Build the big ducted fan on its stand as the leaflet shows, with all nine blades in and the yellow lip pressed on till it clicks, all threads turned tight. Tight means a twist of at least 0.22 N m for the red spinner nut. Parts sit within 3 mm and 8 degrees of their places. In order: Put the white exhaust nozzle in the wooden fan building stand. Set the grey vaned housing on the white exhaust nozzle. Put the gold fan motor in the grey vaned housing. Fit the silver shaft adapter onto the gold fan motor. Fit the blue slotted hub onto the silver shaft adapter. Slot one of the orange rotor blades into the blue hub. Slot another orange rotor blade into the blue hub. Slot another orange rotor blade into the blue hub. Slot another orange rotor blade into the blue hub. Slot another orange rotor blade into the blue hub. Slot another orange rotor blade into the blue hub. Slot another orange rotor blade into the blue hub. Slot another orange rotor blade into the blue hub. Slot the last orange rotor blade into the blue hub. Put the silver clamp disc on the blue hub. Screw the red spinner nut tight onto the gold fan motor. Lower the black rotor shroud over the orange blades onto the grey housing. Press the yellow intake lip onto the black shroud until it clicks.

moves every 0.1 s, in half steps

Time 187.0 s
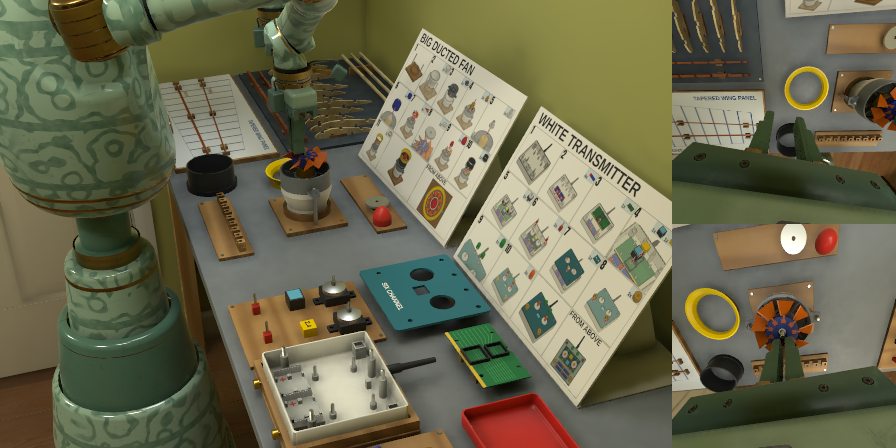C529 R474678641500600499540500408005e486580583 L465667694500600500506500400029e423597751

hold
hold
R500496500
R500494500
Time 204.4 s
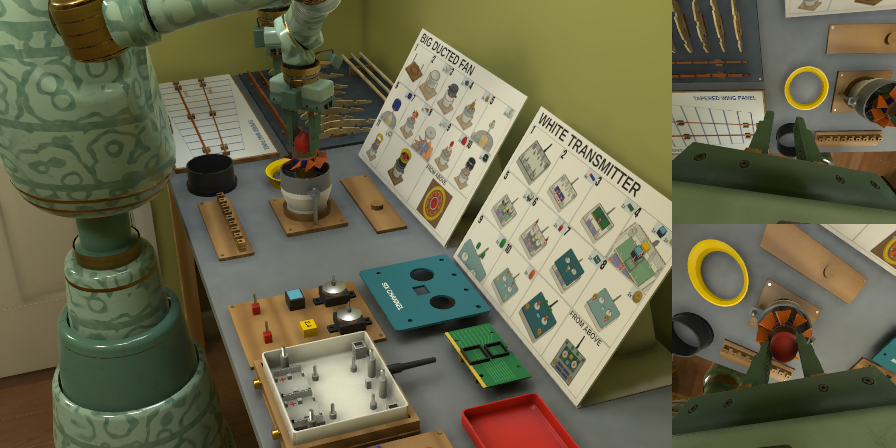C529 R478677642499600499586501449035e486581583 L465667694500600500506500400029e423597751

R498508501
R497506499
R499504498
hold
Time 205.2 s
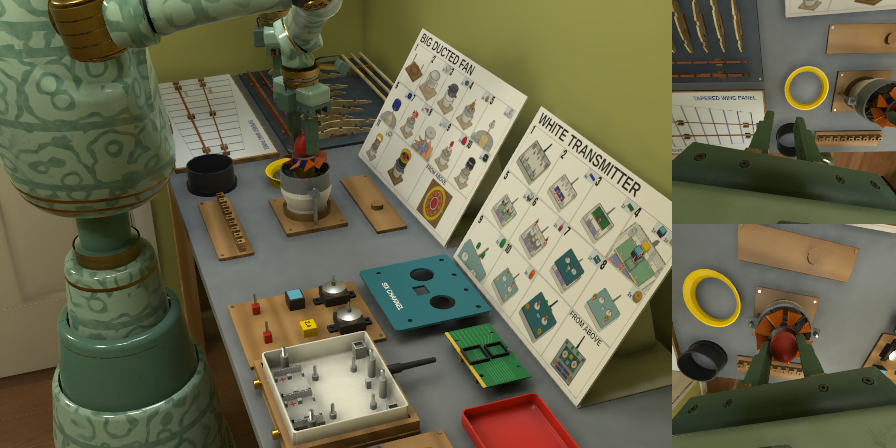C529 R477678642499600499557500418035e487583583 L464667694500600500506500400029e423597751

R500502500501616497500
R500502500501616497500
R500502500500616500500
R500502500500616500500
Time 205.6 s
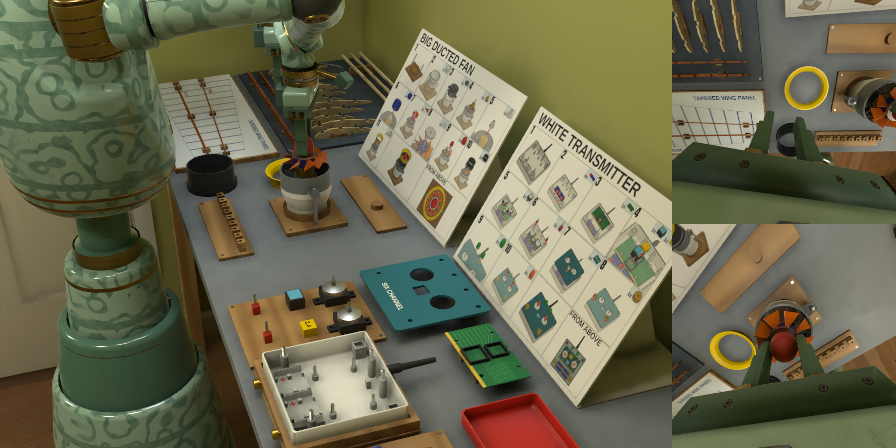C529 R477678642499600499476499403035e487587580 L464667694500600500506500400029e423597751

R500502500501616497500
R500502500501616497500
R500502500501616497500
R500502500499616498500
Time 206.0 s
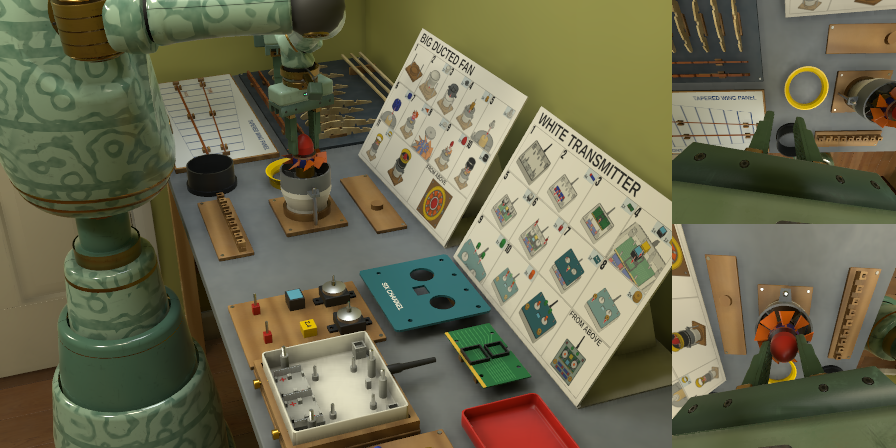C529 R477678642499600499411499454035e488592578 L464667694500600500506500400029e423597751

R500502500499616498500
R500502500501616497500
R500502500501616497500
R500502500501616497500
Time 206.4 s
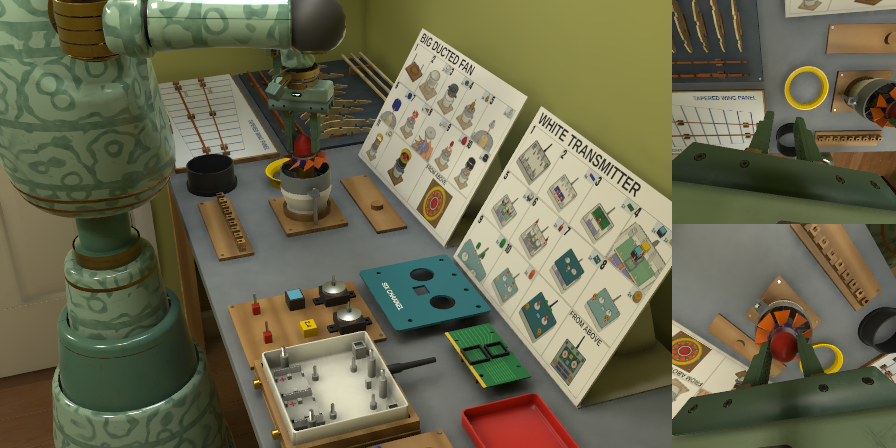C529 R477678642499600499407499536035e488597575 L464667694500600500506500400029e423597751

R502502499499616498500
R502502499499616498500
R502502499499616498500
R500502500498616496500
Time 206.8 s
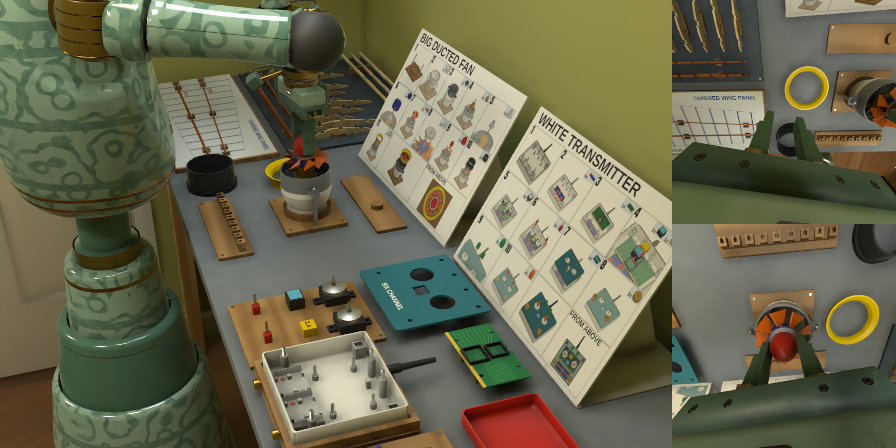C529 R477678642499600500465500594035e487604573 L464667694500600500506500400029e423597751

R500502500498616496500
R499502498499616498500
R499502498499618498500
R499502498499616498500
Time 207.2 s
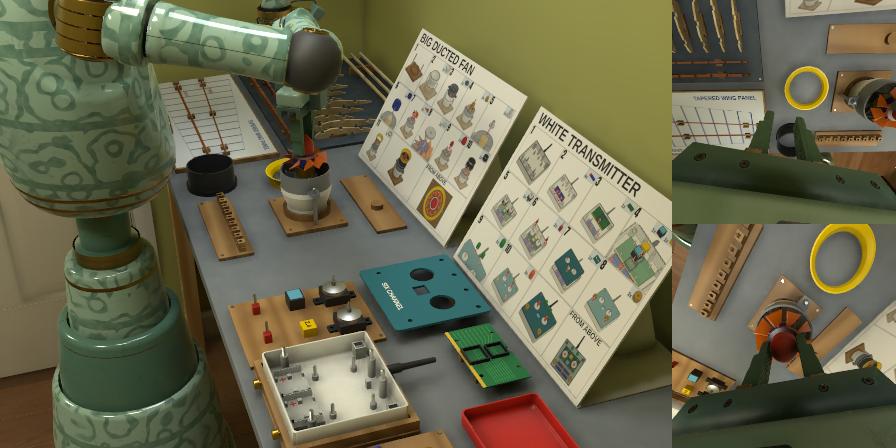C529 R477678642500600499547501588035e486610571 L465667694500600500506500400029e423597751

R499502498500616500500
R499502498500618500500
R500502500500610500500
R500502500500568500500
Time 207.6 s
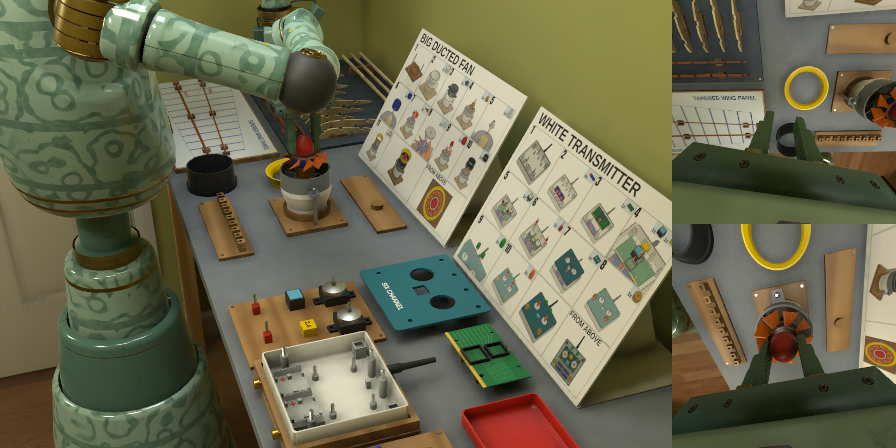C529 R477678642500600500596500528035e484618570 L464667694500600500506500400029e423597751

R498502501500526500500
hold
hold
R500500500500500500500
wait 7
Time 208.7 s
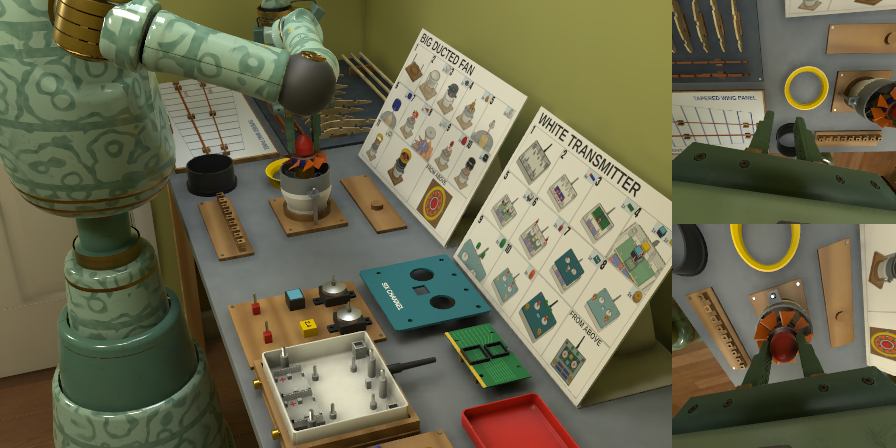C529 R477678642500600499597500524035e483619570 L464667694500600500506500400029e423597751

R500500500500500500510
R500500500500500500508
hold
R497500499500472500500
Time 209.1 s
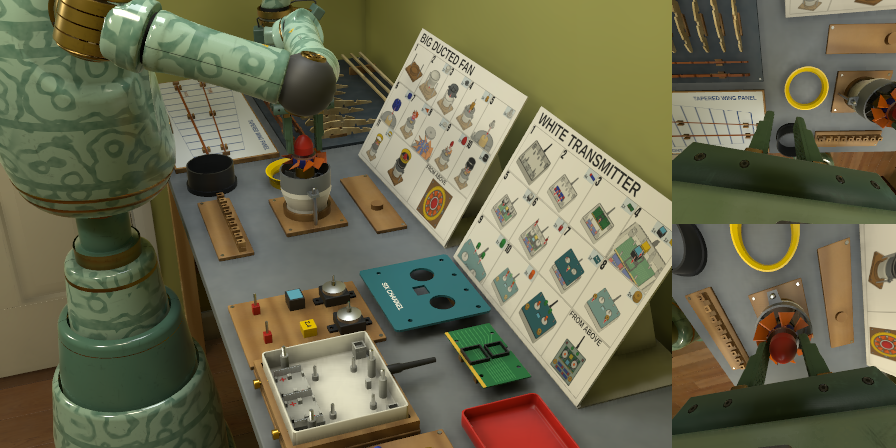C529 R478678642500600499597500525043e483619570 L465667694500600500506500400029e423597751

R497500499501426502500
R500500500501396502500
R500500500499386503500
R500498500501386502500
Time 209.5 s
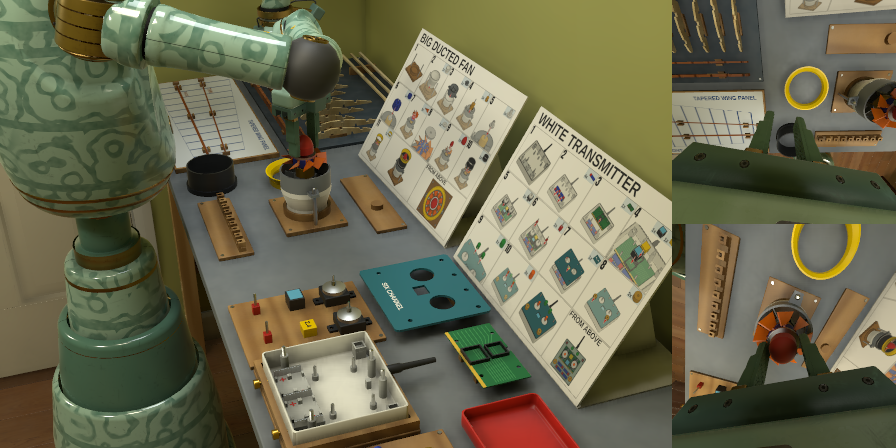C529 R477679642499600499553501585043e485613571 L465667694500600500506500400029e423597751

R500498500501386502500
R499498498500386500500
R498498501500386500500
R498498501501388502500
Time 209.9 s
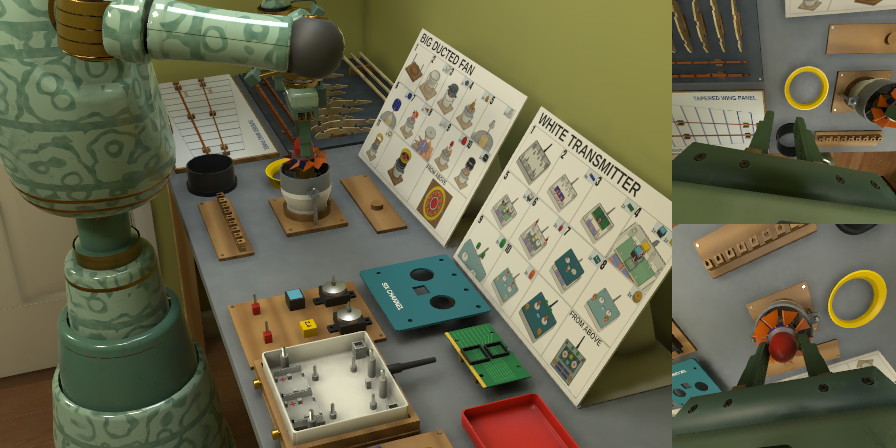C529 R477679642500600499473501596043e487606572 L465667694500600500506500400029e423597751

R500498500501388502500
R500498500501386502500
R500498500501386502500
R500498500501388502500
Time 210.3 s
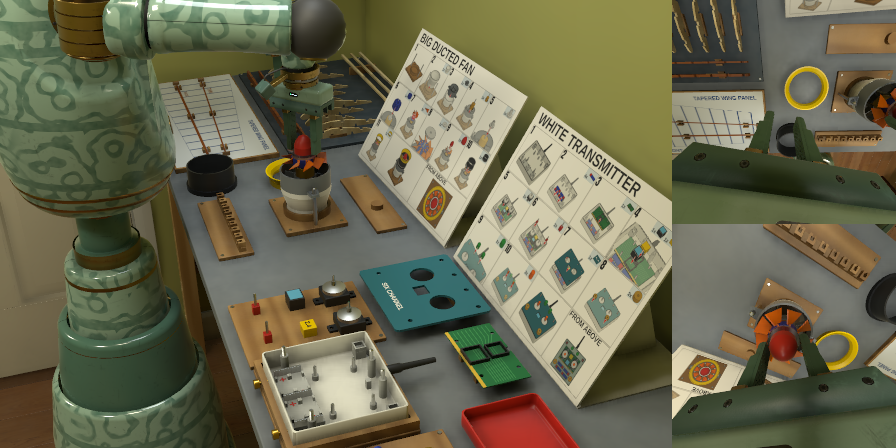C529 R477678642499600499410500544043e488599574 L465667694500600500506500400029e423597751

R500498500501388502500
R499500498501386502500
R499500498500386500500
R500498500500386500500
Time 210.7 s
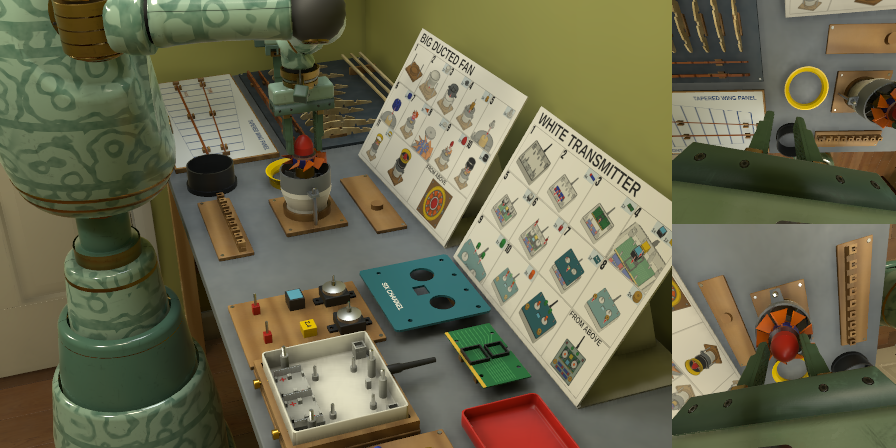C529 R477679642500600499407500462043e488594577 L465667694500600500506500400029e423597751

R500498500501388502500
R500498500499386503500
R499498498499388503500
R498498501501386502500
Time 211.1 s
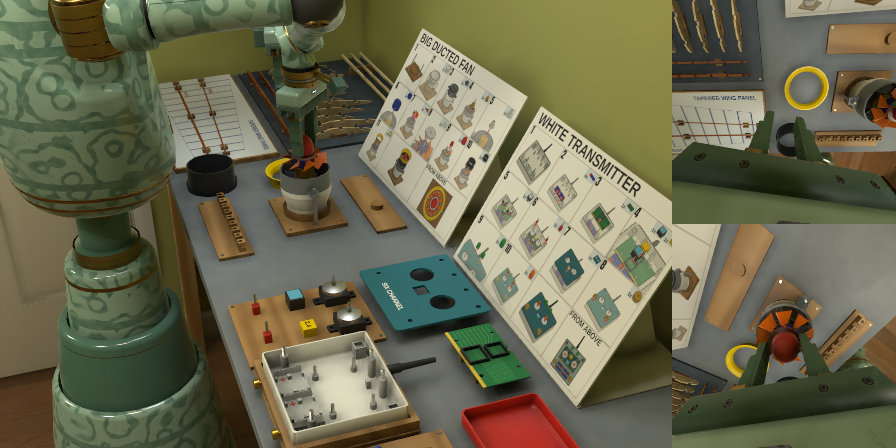C529 R478678642499600499466499406043e488588579 L465667694500600500506500400029e423597751

R498500501501386502500
R500500500500388500500
R500498500500388500500
R500498500501386502500
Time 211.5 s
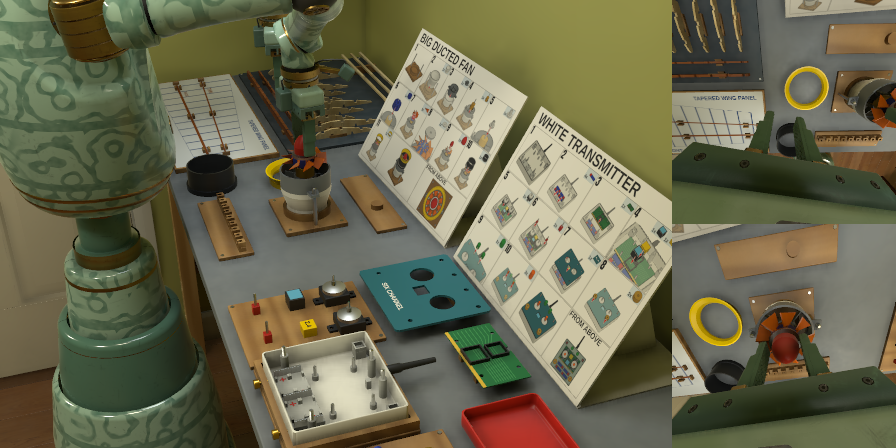C529 R477678642500600500548500412043e487584582 L465667694500600500506500400029e423597751

R499500498499386503500
R499498498500416500500
R500498500500460500500
hold
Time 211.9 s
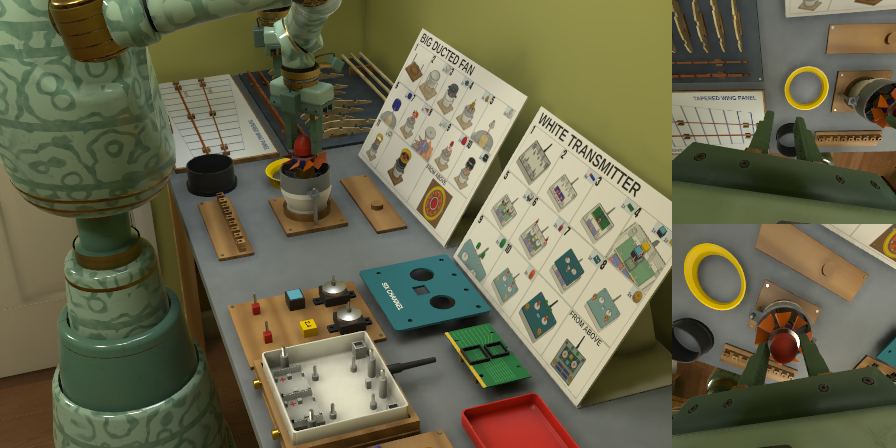C529 R478678642499600499584500445043e486582583 L464667694500600500506500400029e423597751

R498500501500500500500
R497500499500502500487
R497500499500530500500
R499500498499574498500
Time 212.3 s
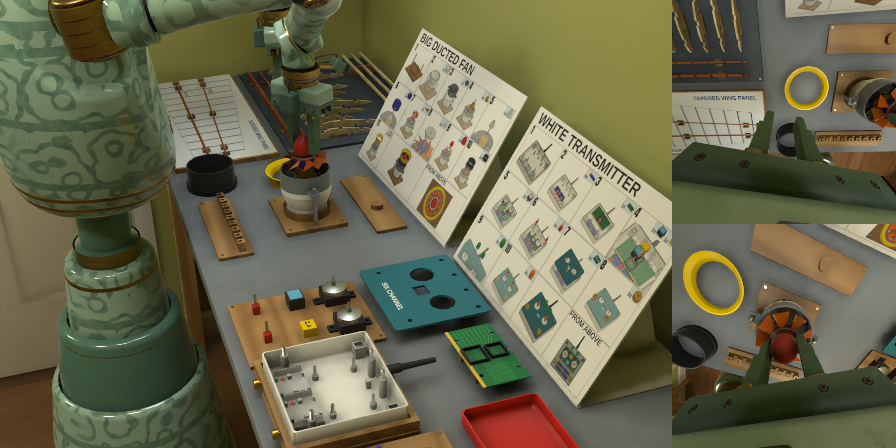C529 R477678642499600499574500433035e486582583 L465667694500600500506500400029e423597751

R499500498499604498500
R497500499500614500494
R498500501500614500500
R497500499500612500500
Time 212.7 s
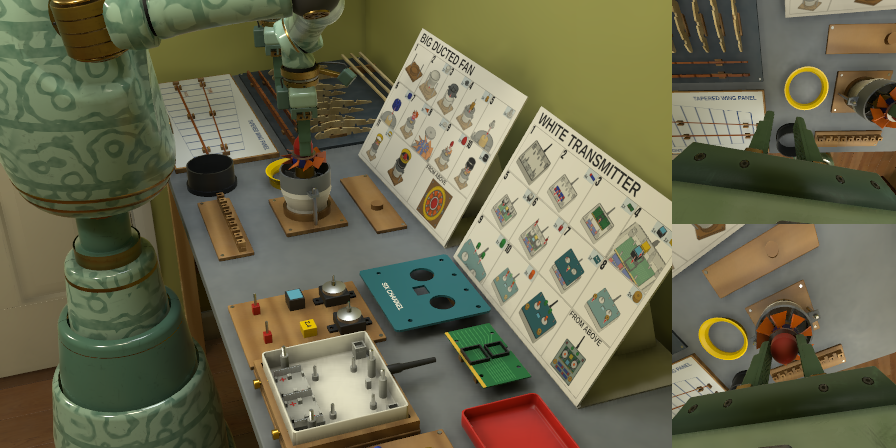C529 R478678642499600499500499400035e487585581 L465667694500600500506500400029e423597751

R498500501499614498500
R497500499499614498500
R498500501502614499500
R498500501502612499500
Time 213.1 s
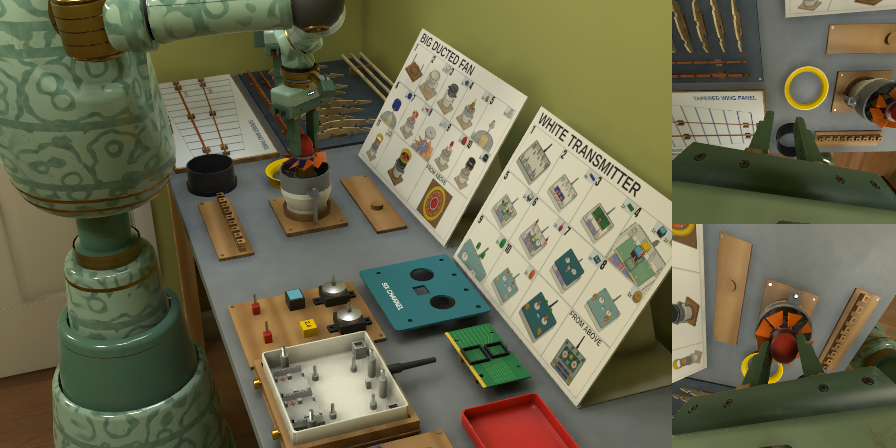C529 R477678642499600499426499433035e488590578 L465667694500600500506500400029e423597751

R498500501502614499500
R498502501499614498500
R498502501499614498500
R500502500501614497500
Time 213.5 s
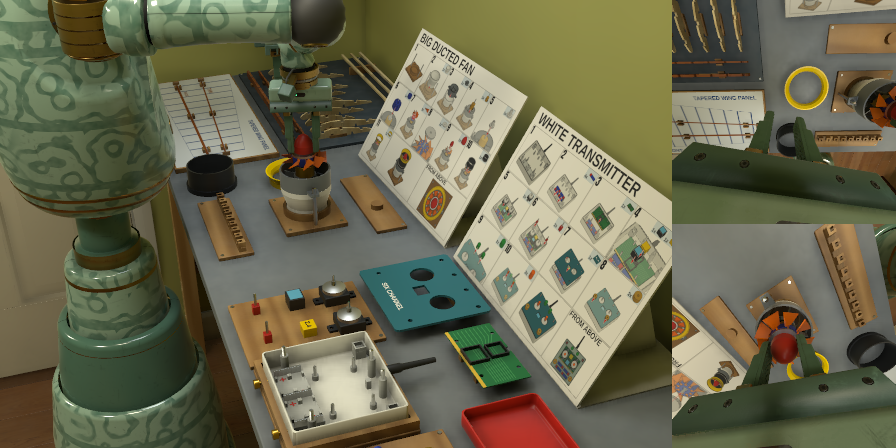C529 R477678642500600499401500511035e488595576 L464667694500600500506500400029e423597751

R501502502502614499500
R501502502502612499500
R501502502499612498500
R500502500499614498500
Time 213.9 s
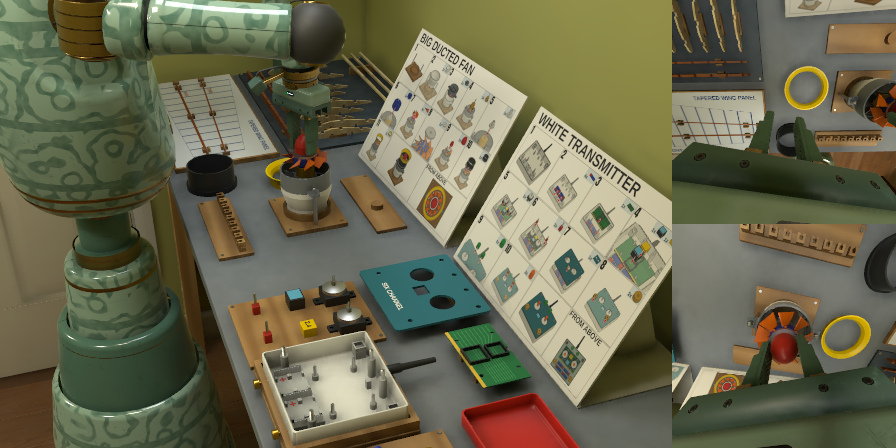C529 R477678642499600499442500581035e487601574 L464667694500600500506500400029e423597751

R500502500501614497500
R500502500501614497500
R500502500499612498500
R500502500499614498500
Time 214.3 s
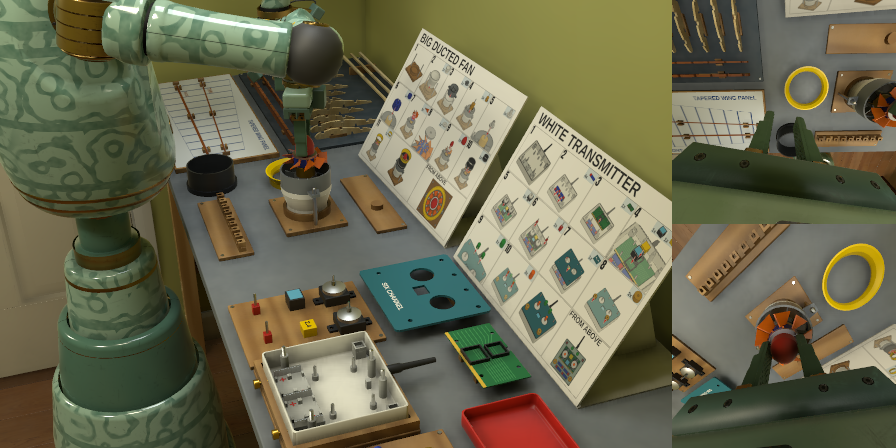C529 R477678642499600499521501598035e486608572 L464667694500600500506500400029e423597751

R500502500499614498500
R500502500499612498500
R500502500500614500500
R500502500500614500500
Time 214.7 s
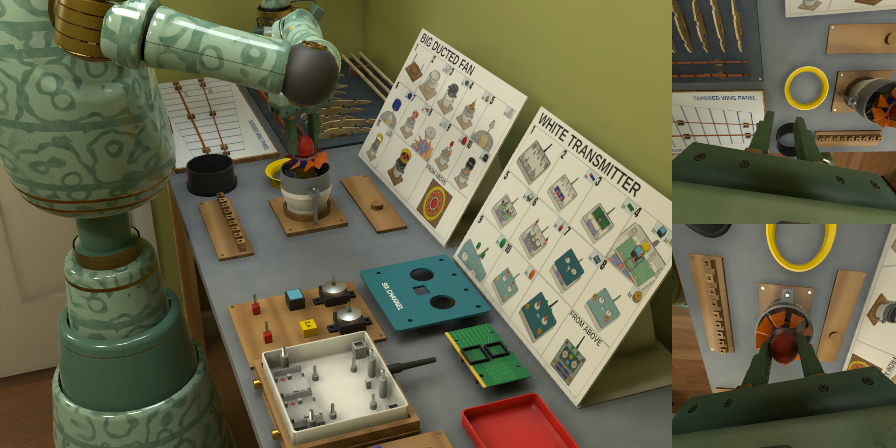C529 R477678642500600499587501549035e485615571 L465667694500600500506500400029e423597751

R499502498500584500500
R499502498500538500500
hold
hold
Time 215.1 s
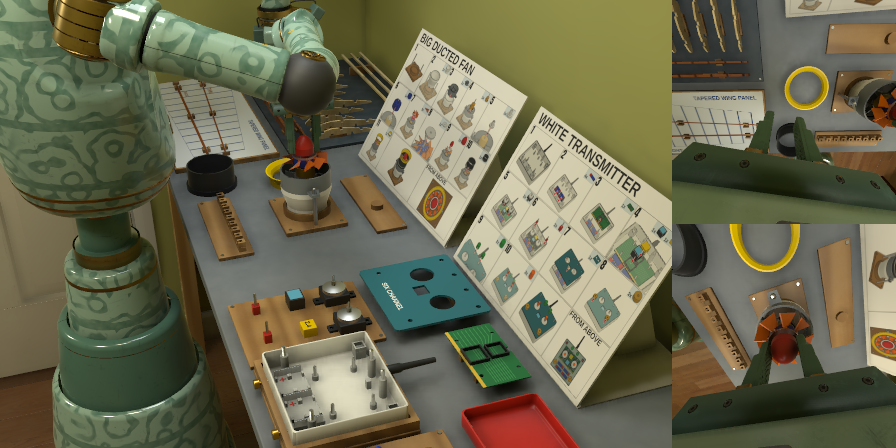C529 R477679642500600499597500523035e484619570 L464667694500600500506500400029e423597751

R499502498500500500510
R499502498500500500508
hold
hold
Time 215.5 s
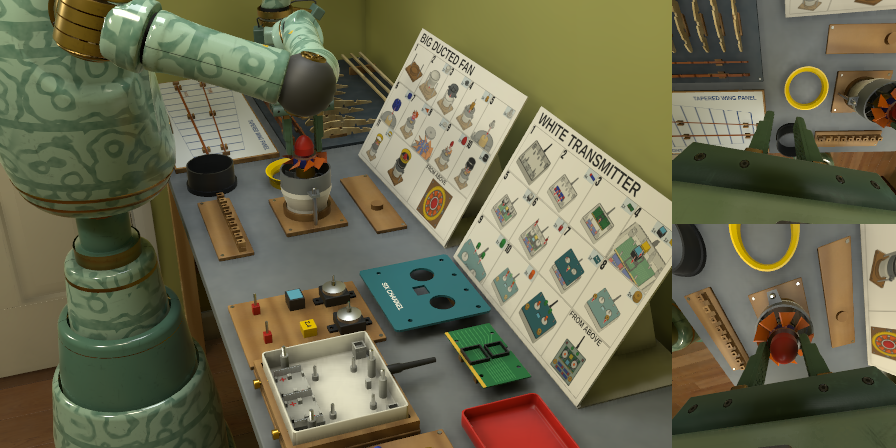C529 R478679642500600499597500523043e483619570 L465667694500600500506500400029e423597751

R498498501500488500500
R498498501501448502500
R500498500501408502500
R500500500500390500500
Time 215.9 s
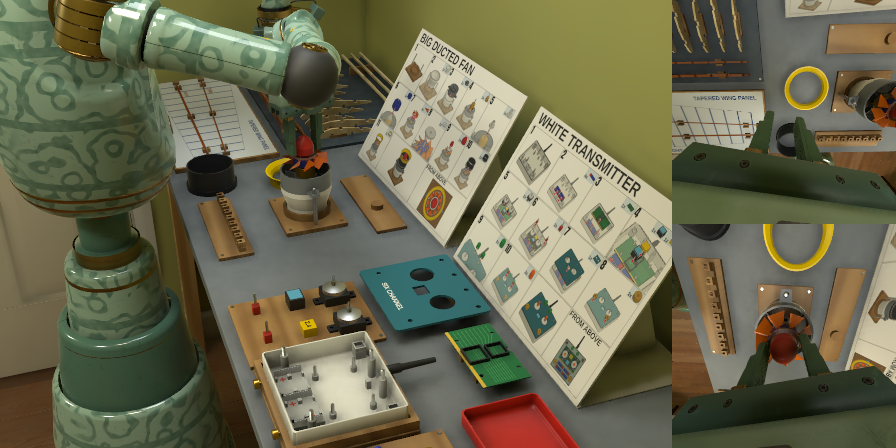C529 R478679642499600500577501564043e484616570 L465667694500600500506500400029e423597751

R500498500500386500500
R499498498499386503500
R499498498499386503500
R498498501501386502500
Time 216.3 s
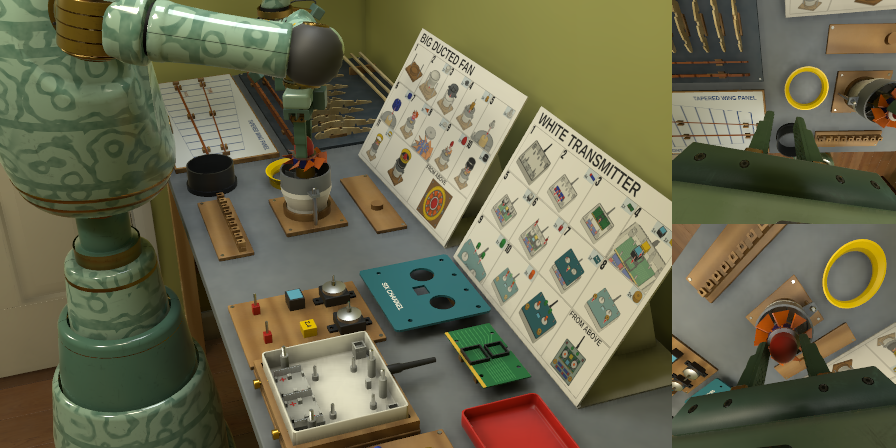C529 R477679642499600499503501600043e486608572 L465667694500600500506500400029e423597751

R498498501501388502500
R500500500501388502500
R500500500501386502500
R500498500501386502500
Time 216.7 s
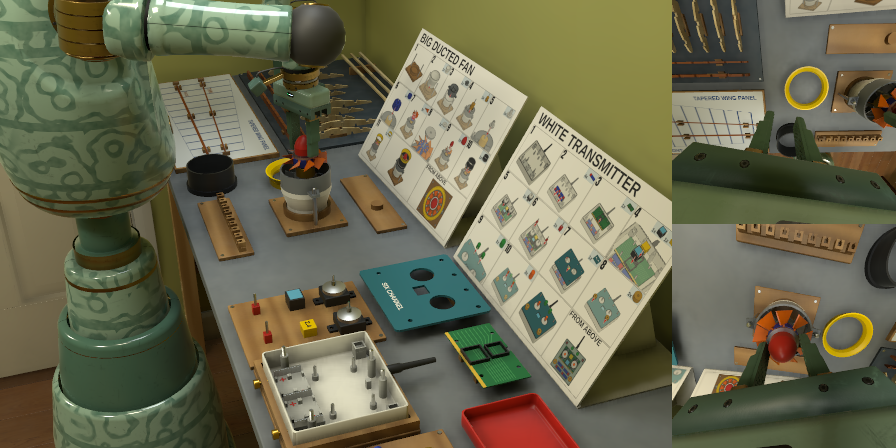C529 R477679642499600499428500569043e487602574 L465667694500600500506500400029e423597751

R500498500501386502500
R499498498501386502500
R499498498501386502500
R500498500501388502500
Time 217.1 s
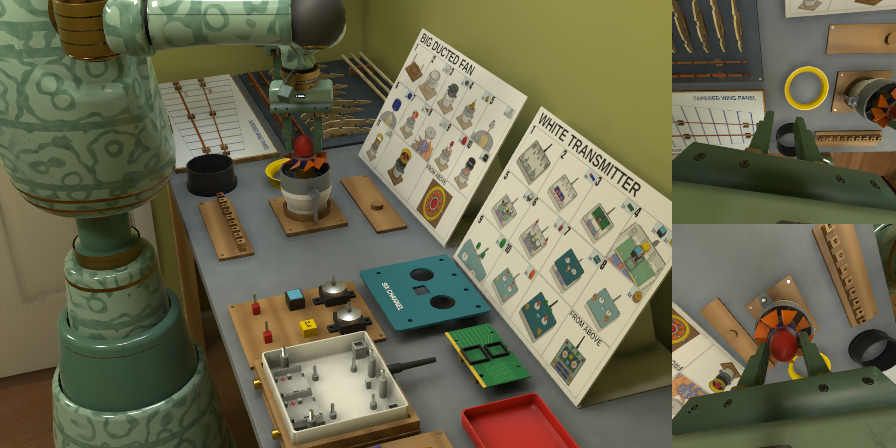C529 R477679642499600499400499492043e488596576 L465667694500600500506500400029e423597751

R500498500500388500500
R498500501500388500500
R498500501501386502500
R500498500501386502500
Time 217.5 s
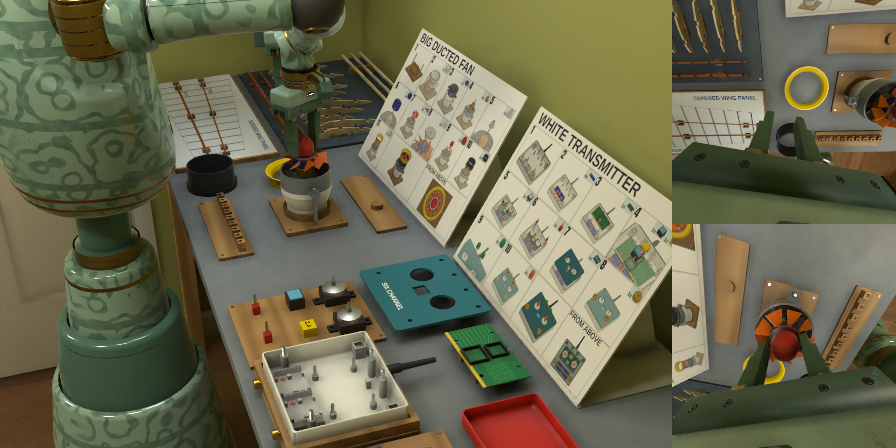C529 R477679642500600500439499421043e488590578 L464667694500600500506500400029e423597751

R500498500501386502500
R500498500498386501500
R499500498498386501500
R500498500501386502500
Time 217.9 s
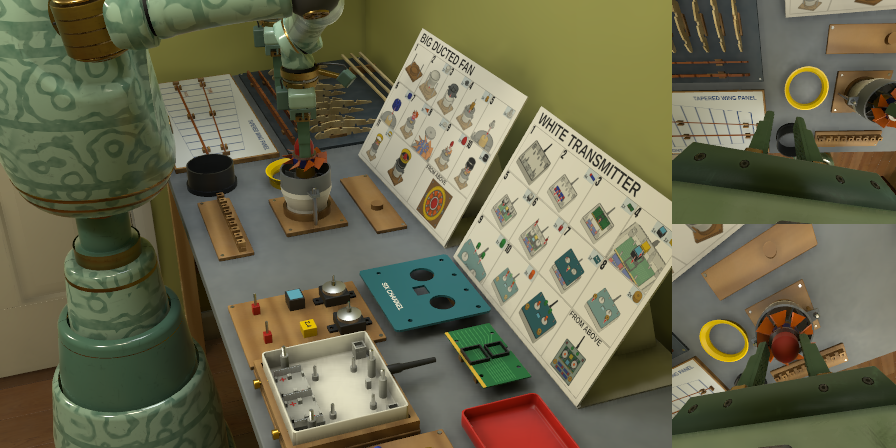C529 R477679642500600499518499402043e487586581 L465667694500600500506500400029e423597751

R498498501501386502500
R499498498500386500500
R499500498500396500500
R500500500498438501500
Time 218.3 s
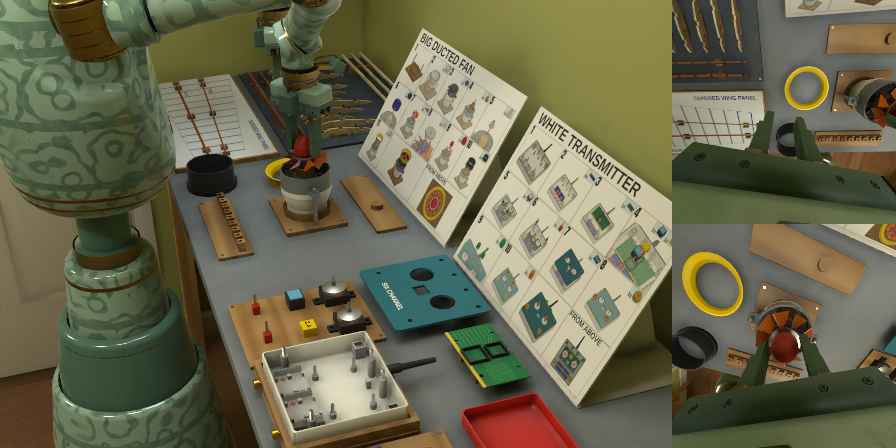C529 R477679642500600500581500442043e486582583 L464667694500600500506500400029e423597751

hold
R500498500500498500500
hold
R497498499500510500487
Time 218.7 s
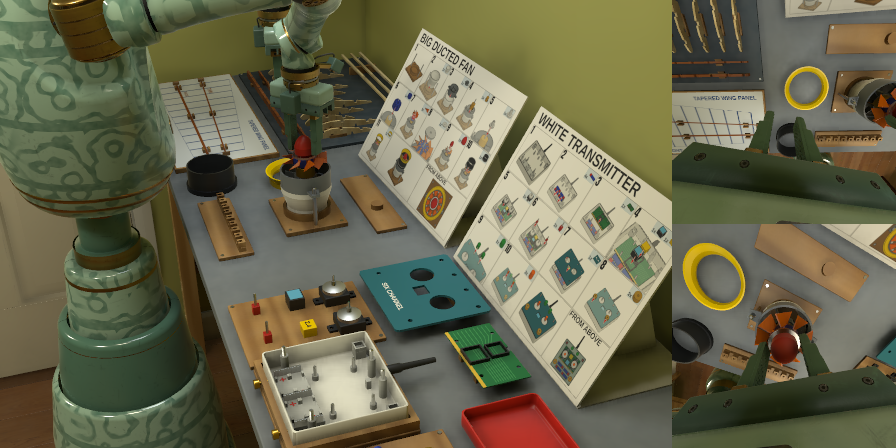C529 R478679642500600499583500444040e486581584 L465667694500600500506500400029e423597751

R497500499500552500500
R498500501500592500500
R498500501500610500500
R500500500501614497493
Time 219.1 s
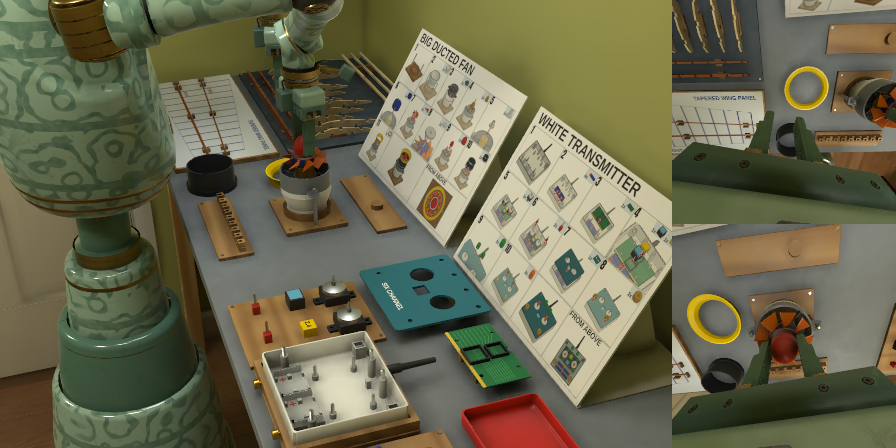C529 R477679642499600499531499405035e487584582 L465667694500600500506500400029e423597751

R499500498501614497504
R497502499502614499500
R498502501500614500500
R498502501500614500500
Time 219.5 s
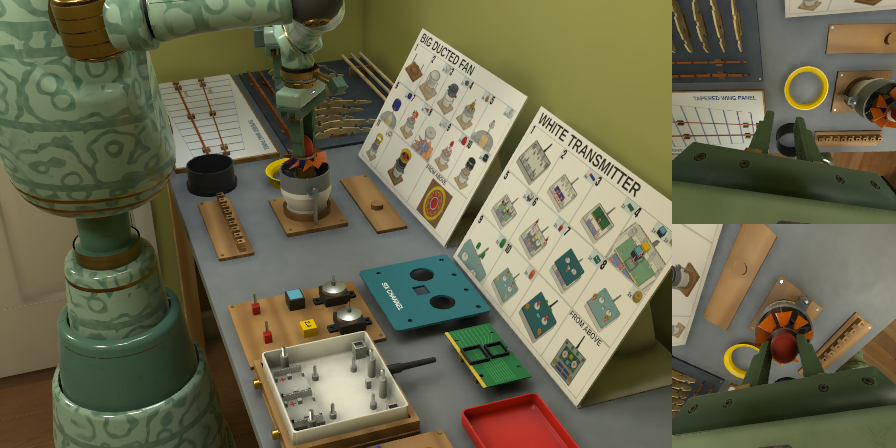C529 R477679642499600499450499413035e487588580 L465667694500600500506500400029e423597751

R498502501500614500500
R498502501502614499500
R498502501501612497500
R500502500501612497500
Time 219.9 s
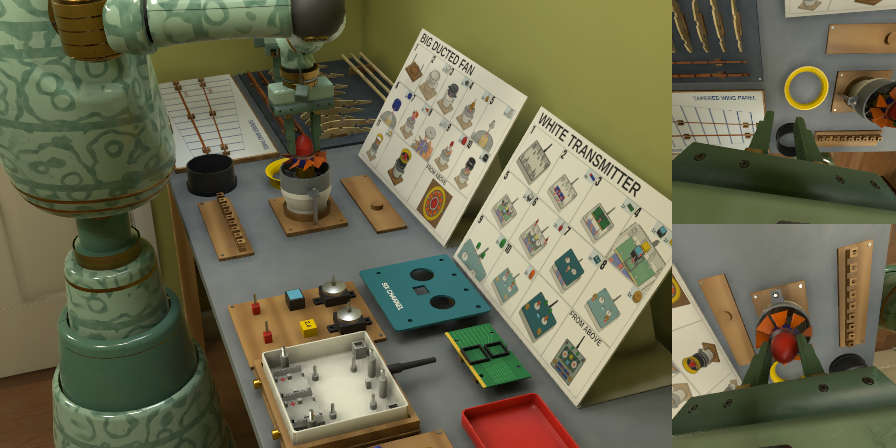C529 R477679642500600499402499479035e488593577 L464667694500600500506500400029e423597751

R501502502500614500500
R501502502500614500500
R500502500501612497500
R500502500501614497500
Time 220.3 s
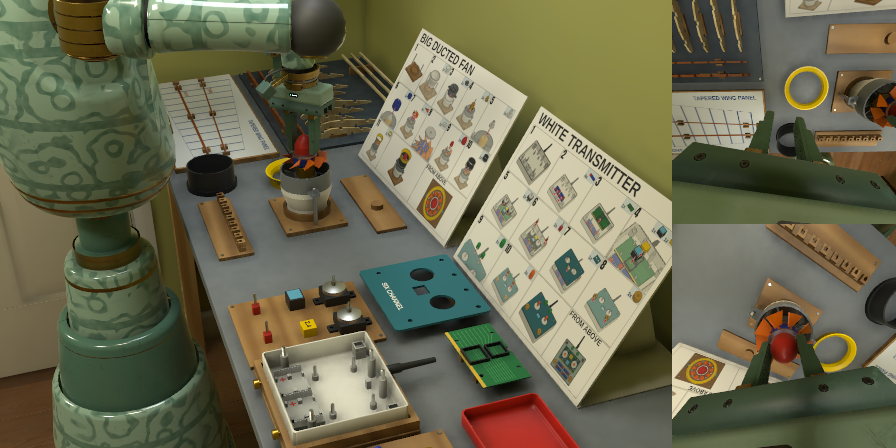C529 R477679642499600500419500559035e488599574 L464667694500600500506500400029e423597751

R500502500499614498500
R500502500499614498500
R500502500499614498500
R500502500499614498500
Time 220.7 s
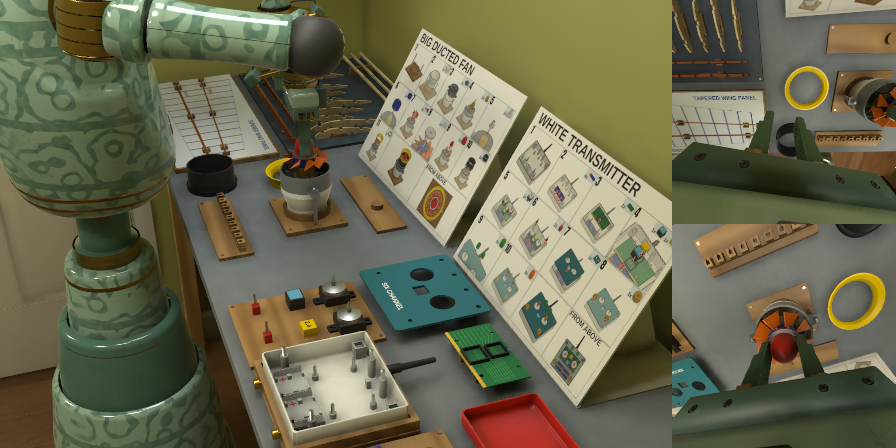C529 R477679642499600500490500600035e487605572 L464667694500600500506500400029e423597751

R500502500499612498500
R500502500499614498500
R500502500500614500500
R500504500500614500500
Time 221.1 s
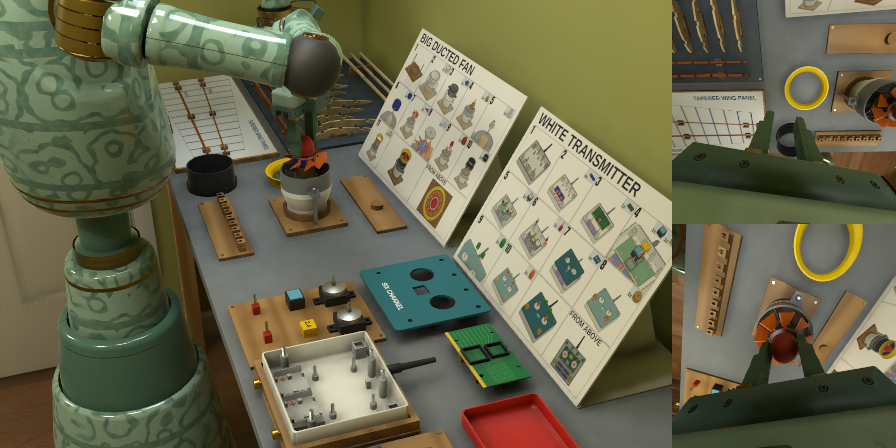C529 R477679642500600499567501574035e485612571 L464667694500600500506500400029e423597751

R499504498500614500500
R499504498500604500500
R497502499500562500500
R497502499500522500500
